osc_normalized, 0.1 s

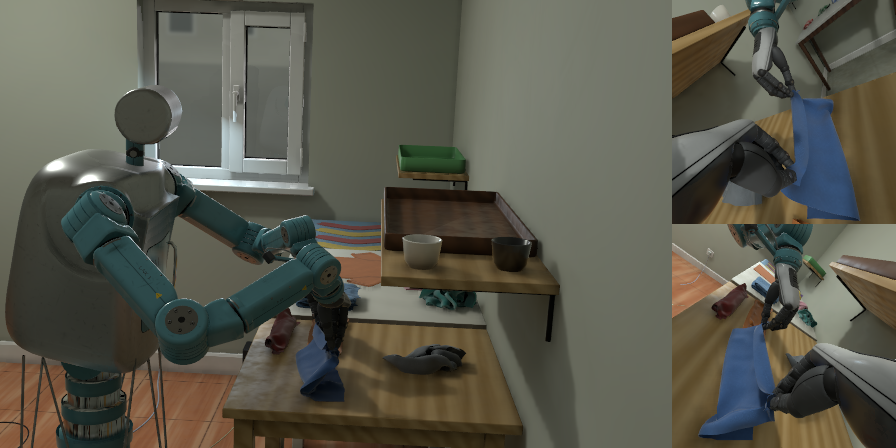R 556 -149 121, 2 5 -100, 39 92 5, 0, tips 14 39 125, 18 51 126, 6 50 127. L 521 25 103, 4 -5 -100, -67 74 -6, 0, tips 15 -42 123, 20 -56 125, 4 -52 123. Base. Camera 614 -1772 710, -4 98 -21, 100 4 4

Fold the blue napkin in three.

[0.037, 0.007, -0.025, 0.000, 0.000, 0.000, 1.00, 0.000, 0.000, 0.000, 0.000, 0.000, 0.000, 0.000, 0.000, 0.000, 0.029, 0.007, -0.023, 0.000, 0.000, 0.000, 1.00, 0.000, 0.000, 0.000, 0.000, 0.000, 0.000, 0.000, 0.000, 0.000, 0.000, 0.000, 0.000]
